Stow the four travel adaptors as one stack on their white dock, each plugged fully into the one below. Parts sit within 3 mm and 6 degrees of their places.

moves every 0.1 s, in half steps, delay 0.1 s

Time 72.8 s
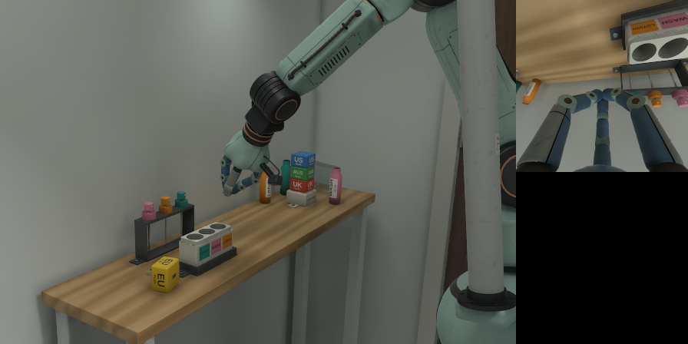C515 R485586544464583543408475470000t500493646i508505647m494505646e575480521

R463514405489494524500
R463514405488494522500
R465516404487494521500
R468518404484492518500
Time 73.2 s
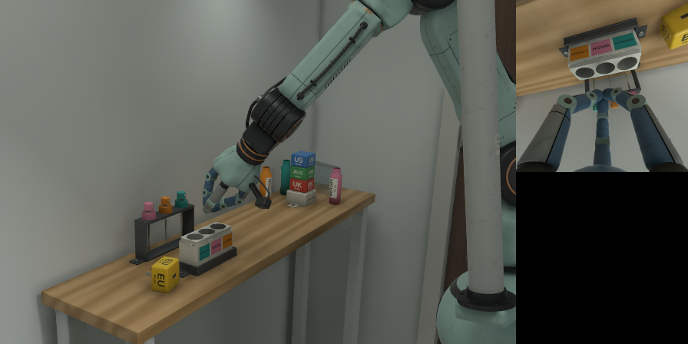C515 R476589523449578535415458470000t500493646i508505647m494505646e571481516

R472522411483492516500
R474526423485494514500
R478530447488496508500
R482532473493496504500
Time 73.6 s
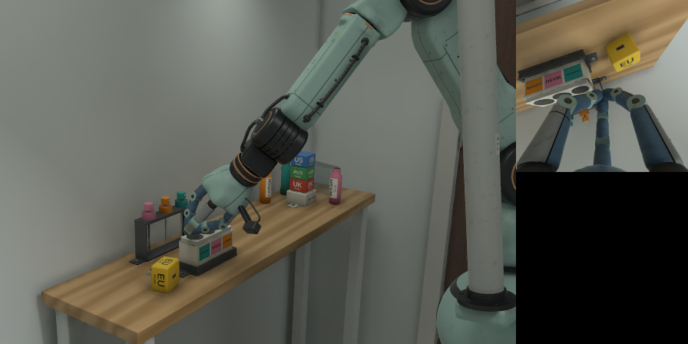C515 R470594503438575524422445471000t500493646i508504647m494505646e565485510

R492522491
hold
R500500500
hold
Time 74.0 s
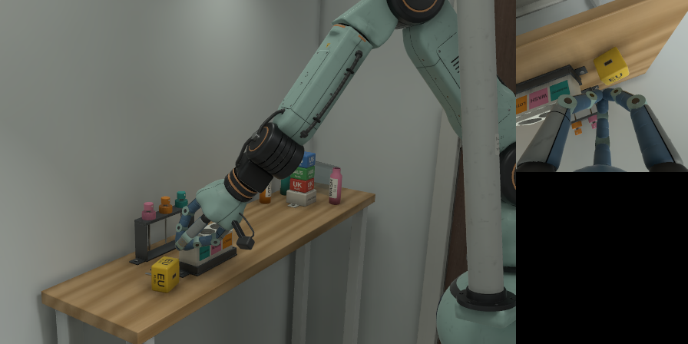C515 R467598499436574520423442472000t500493646i508504647m494505646e561487508

Rt500492500i509505499m493503500
hold
Ri515509504
Ri520512506
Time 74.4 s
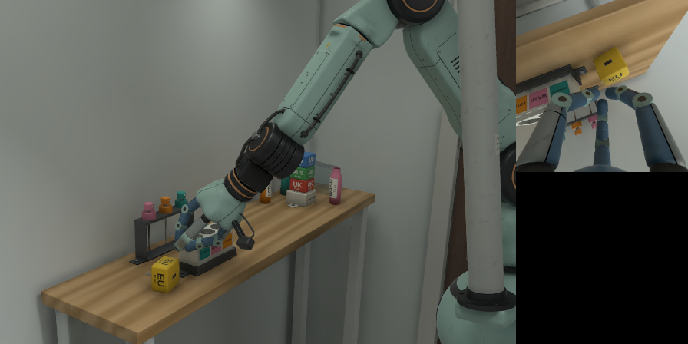C515 R467598499436574520423442472013t500486646i514508646m489507646e561487508

Ri521512505
Ri521512502
Ri521512500
Ri519511498
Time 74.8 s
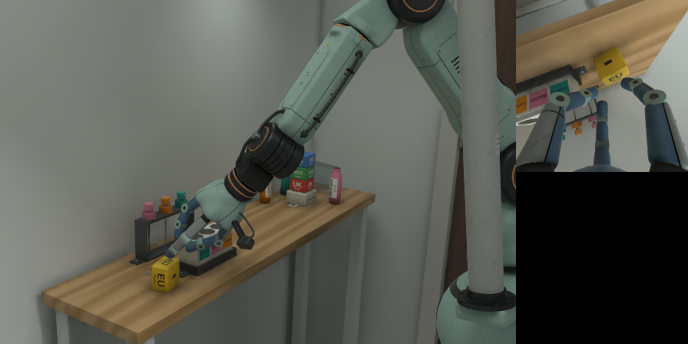C515 R467598499436574520423442472034t500485646i539522652m487508647e562487508

Ri518510497
Ri516509495
Ri512507496
hold
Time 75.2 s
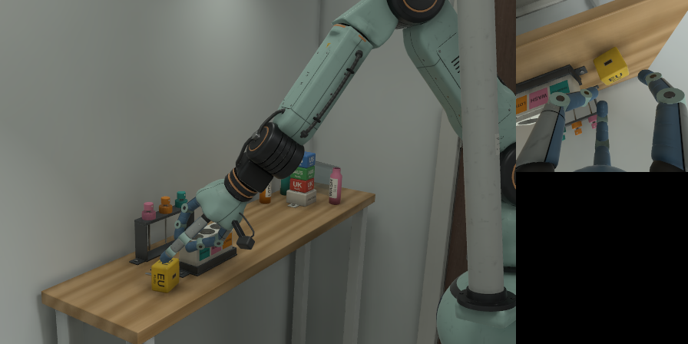C515 R467598499436574520423442472051t500485646i560535648m487508647e562487508

hold
R494520503
R486542505
R480548505
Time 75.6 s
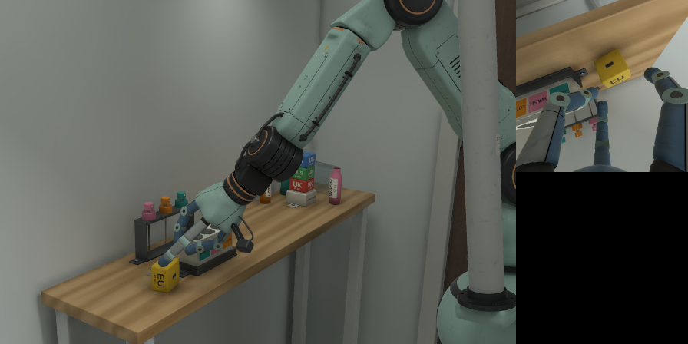C515 R467601500436574520423442472054t500485646i565537647m487508647e560488508

R483542502
R489532500
R492524500
R494512500
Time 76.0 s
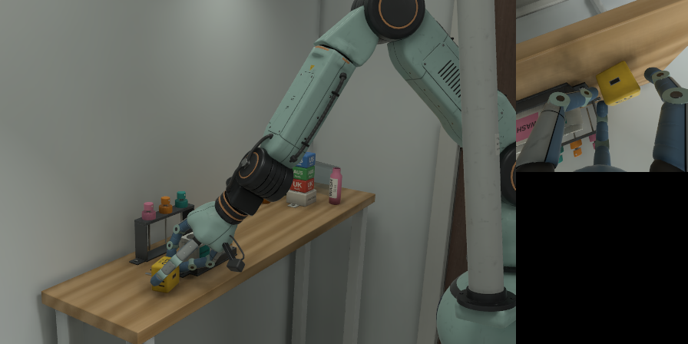C515 R463609500436574520423442472054t500485646i565537647m487508647e553494507

R499504499
hold
hold
Ri495497500
Ri487493503
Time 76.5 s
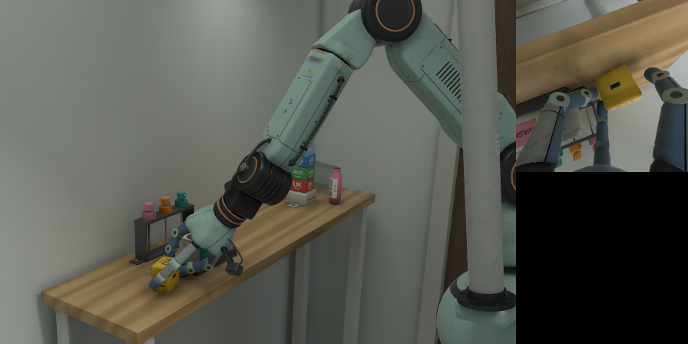C515 R463610500436574520423442472054t500485646i565537647m487508647e552495507

Ri487493502
Ri488493502
Ri492495500
Ri493496499
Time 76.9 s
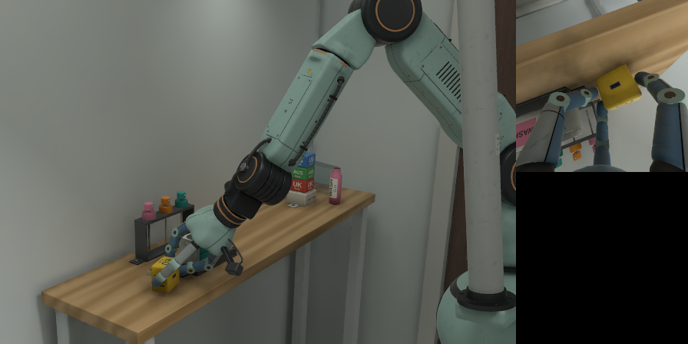C515 R463610500436574520423442472044t500485646i552530649m487508647e552495507

Ri494496499
Rt500500501i492495499m501500500
Ri490494499
Ri488493499m502500500
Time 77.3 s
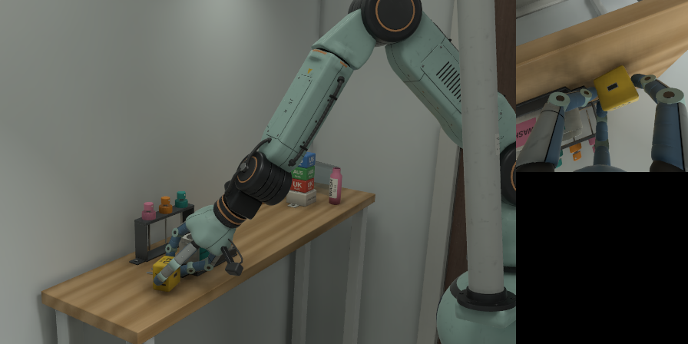C515 R463610500436574520423442472042t500484647i548527648m486508647e552495507

Ri489493500m503500500
Rt500502500
R500496500t500502499m505502499
R500474500
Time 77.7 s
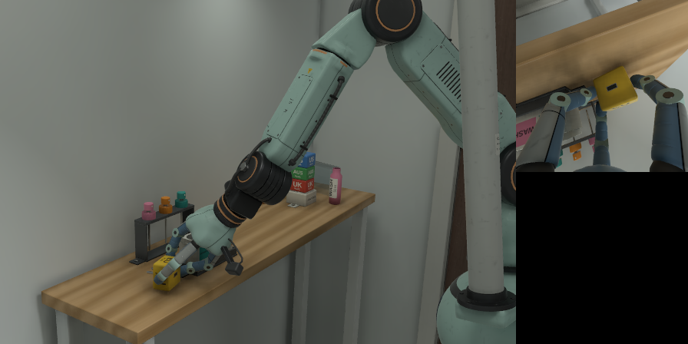C515 R463610500436574520423442472041t500484648i546527648m486507647e552495507

R500448500503498500500
R509424497510492496500
R517414498516486491500
R525420515522484485500
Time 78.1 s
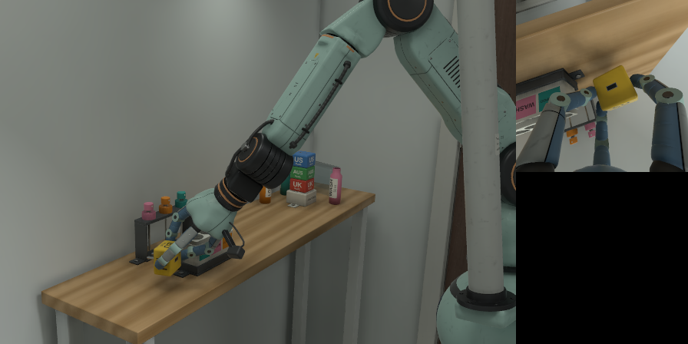C515 R463600500437574521424444468041t500484647i547527648m486507647e558490508

R527436540526484481500
R529452566528486477500
R530462584528490474500
R531468594526492473500
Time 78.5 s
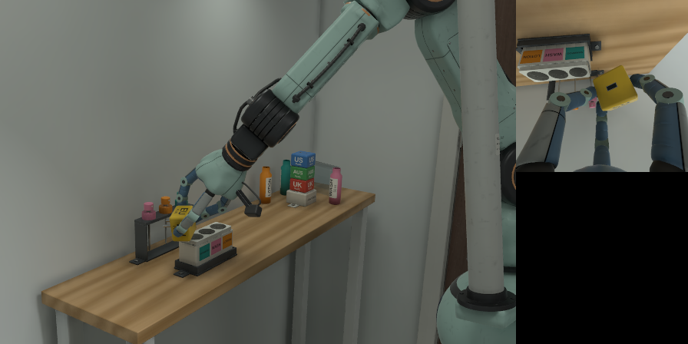C515 R470586508444578528422462450041t500484647i547526648m486507647e569482512

R532474599524492470500
R534482597521490467500
R534488594518490467500
R534490594518490467500
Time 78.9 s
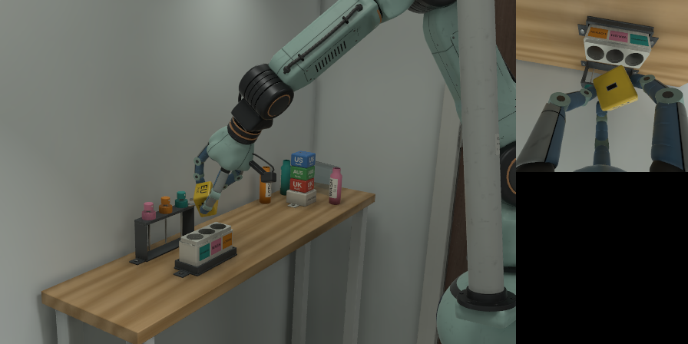C515 R477580529459583539421489440041t500484647i547526648m486507647e574480517

R535492593515488467500
R534492592512488466500
R534494592511488465500
R535494593511486465500
